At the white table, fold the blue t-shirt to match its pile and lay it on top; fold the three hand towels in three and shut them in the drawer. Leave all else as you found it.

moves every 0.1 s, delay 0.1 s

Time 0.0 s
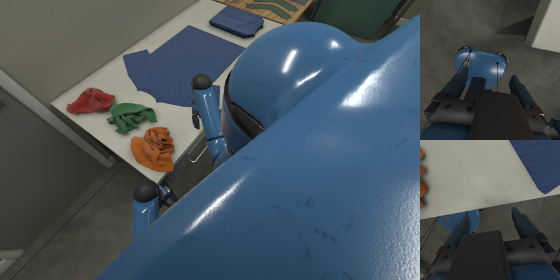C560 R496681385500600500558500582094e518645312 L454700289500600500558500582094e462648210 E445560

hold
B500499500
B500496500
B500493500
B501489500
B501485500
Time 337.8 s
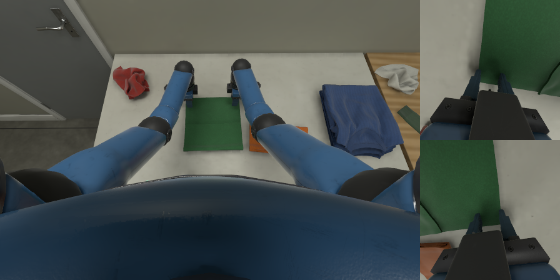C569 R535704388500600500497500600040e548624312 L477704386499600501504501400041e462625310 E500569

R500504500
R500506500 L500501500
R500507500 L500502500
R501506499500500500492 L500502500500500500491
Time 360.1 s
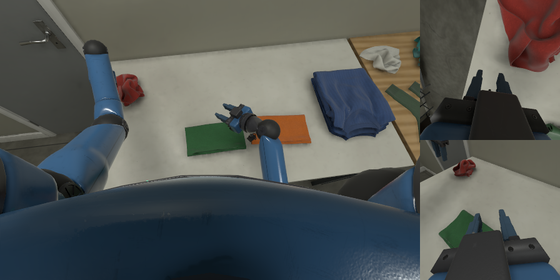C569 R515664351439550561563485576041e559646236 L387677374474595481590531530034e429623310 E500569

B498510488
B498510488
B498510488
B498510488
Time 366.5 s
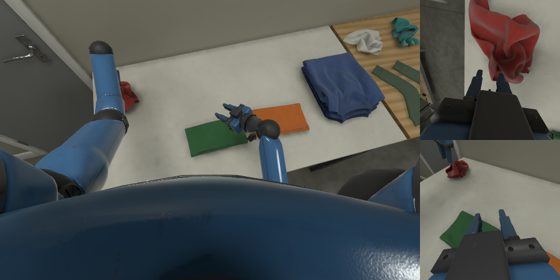C569 R514664351439550561563485576041e559646236 L388682382471595487592531524034e430620314 E500569

L500505507
L501504505501502500500
hold
L501500501
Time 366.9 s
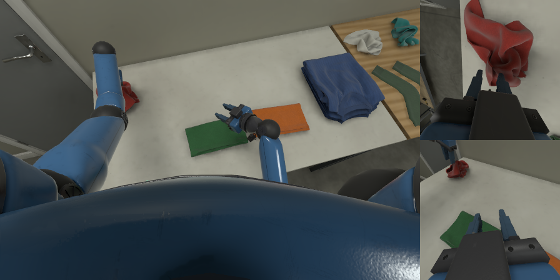C569 R515664351439550561563485576041e560646236 L389684384471595489593531522034e430619315 E500569

hold
hold
hold
hold
hold
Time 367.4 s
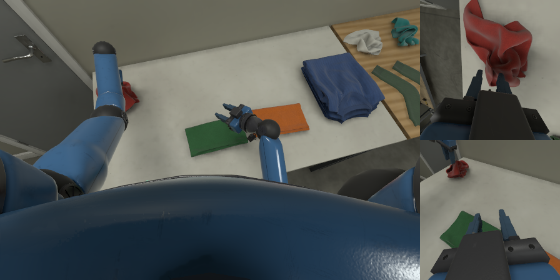C569 R515664351439550561563485576041e560646236 L389684384471595489593531522034e430619315 E500569

hold
L501499500
hold
L500500500
hold
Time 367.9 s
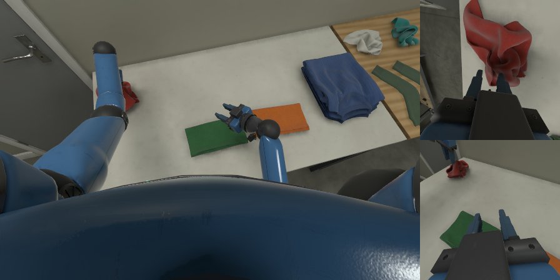C569 R515664351439550561563485576041e560646236 L389684384471595489593531522034e430619315 E500569

L500500500500500500497
L499501499
L498503498500500500491
L497505497
L496507497
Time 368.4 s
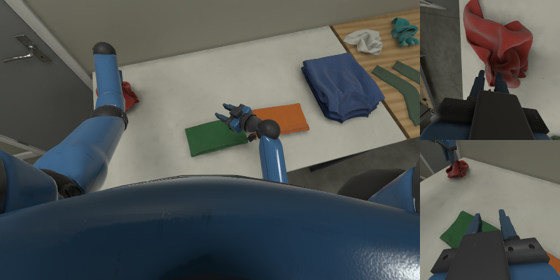C569 R515664351439550561563485576041e560646236 L389685384471595489593531522025e430619315 E500569

L496507497
L496507498
L496508498
L496508499
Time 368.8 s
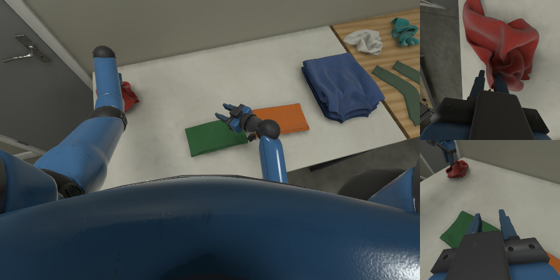C569 R515664351439550561563485576041e560646236 L387688383471595489593531522025e429619315 E500569

L497507499
L498505500
L499504499
L499503499
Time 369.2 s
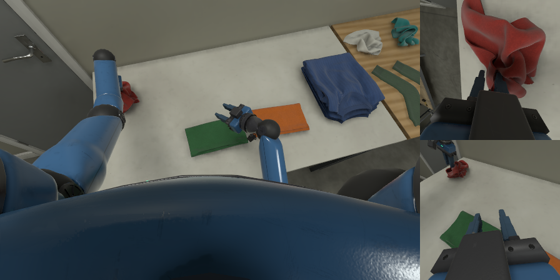C569 R515664351439550561563485576041e560646236 L386691383471595489593531522025e428618315 E500569

hold
hold
hold
L501498499500500502500
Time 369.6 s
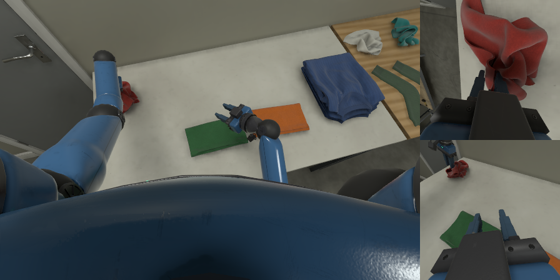C569 R515664351439550561563485576041e560646236 L385692382471595489593531522025e428618315 E500569

L503497497499500503503
L504496494499500504500
L504495493499500506500
L503497491498500507500
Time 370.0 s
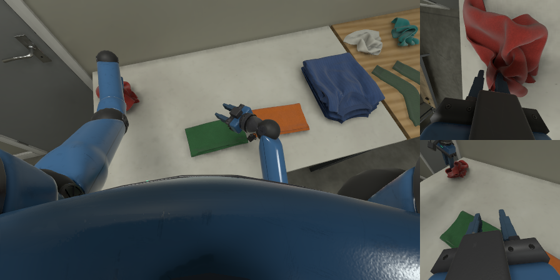C569 R515664351439550561563485576041e560646236 L387690380465593488590537522028e431622312 E500569

L501499491498500507500
L500501491499500506500
L500503492499501505500
L499505495499501504503
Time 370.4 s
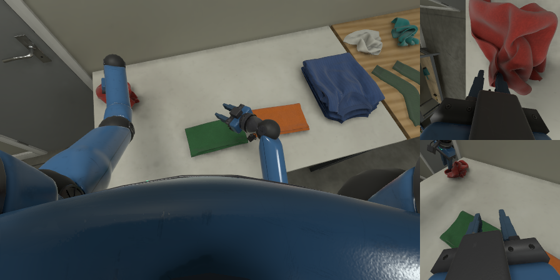C569 R515664351439550561563485576041e560646236 L387690377456589486587546520028e434626309 E500569

L497506498499500501503
L496507499500499500503
L495507499500500500503
L496505499500500500503
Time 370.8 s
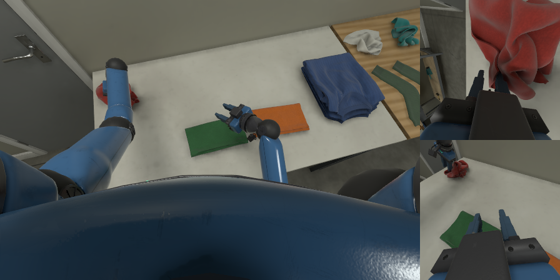C569 R515664351439550561563485576041e560646236 L386694376455588486586547520028e434625309 E500569

L497503500500500500503
L498502500500500500503
L499500500500500500503
hold
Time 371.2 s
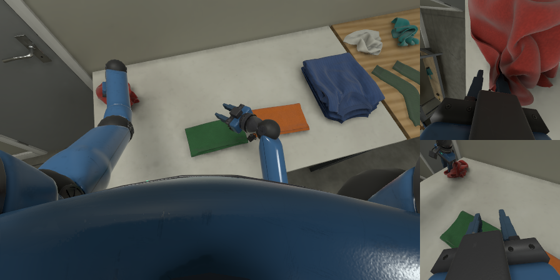C569 R515664351439550561563485576041e560646236 L385694376455588486586547520031e433624310 E500569

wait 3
L502501500500500500492
L504502500500500500483
L504502501
L504502501500500500495
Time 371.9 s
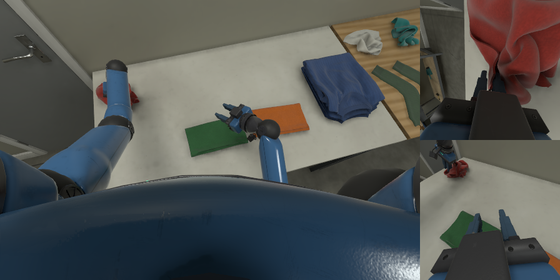C569 R515664351439550561563485576041e560646236 L386695376455588485586547520014e434624310 E500569

L503501501
L503501500500500500495
hold
L502500500
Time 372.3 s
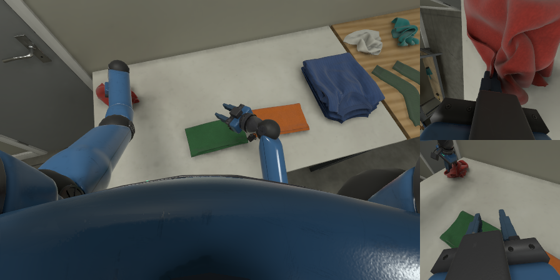C569 R515664351439550561563485576041e560646236 L387696376455588485586547520003e434624310 E500569

L501500501
hold
hold
hold
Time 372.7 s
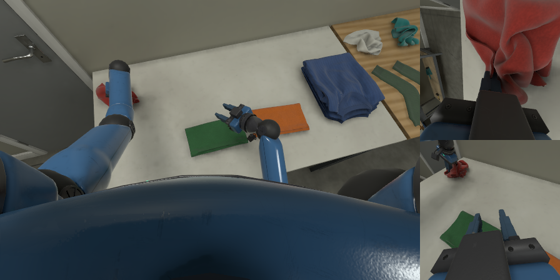C569 R515664351439550561563485576041e560646236 L387696377455588485586547520003e434624310 E500569

L500500499
L500499499
L500495500
L500490500
L500483500
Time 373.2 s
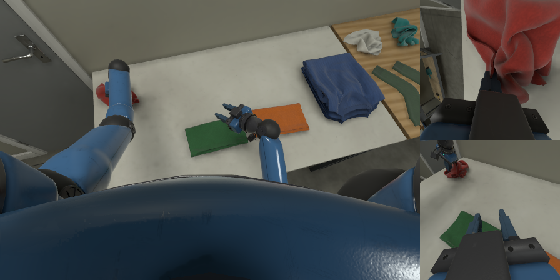C569 R515664351439550561563485576041e560646236 L387694376455588486586547520003e434625310 E500569

L500479499
L500480499
L500484499
L500490500
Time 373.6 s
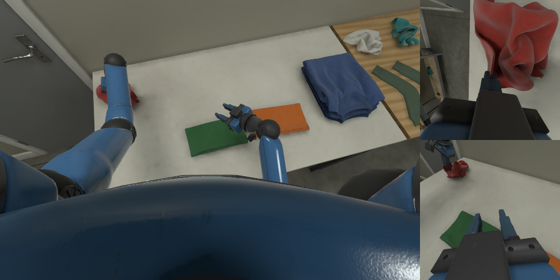C569 R515664351439550561563485576041e560646236 L387686376455588486586547520003e435626308 E500569

hold
hold
hold
R501499500 L502494501502503500500
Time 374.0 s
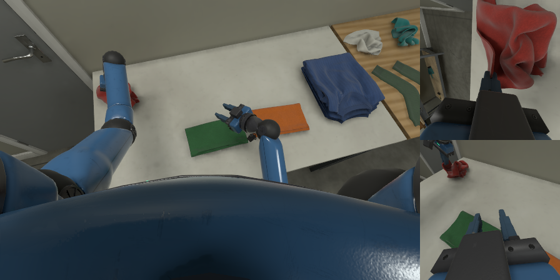C569 R515664351439550561563485576041e560646236 L387685376455588485586547520003e435626308 E500569

R502497500500500501500 L504488501503507500500
R503496500 L507483500504510500500
R503495501500500501500 L509478501506513500500
R503495501500500502500 L510476501506514500500
